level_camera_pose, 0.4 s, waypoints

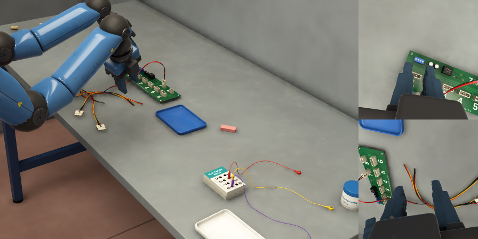R -116 744 1447, 12 90 42, -61 40 -68, 38. L -125 758 1719, 41 79 45, 74 1 -68, 18. Camera 859, 2 51 86, 100 -4 0
R471686612512590542439540432038 L469690680541579545574501432018

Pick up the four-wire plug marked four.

R453691615511579560410534472038
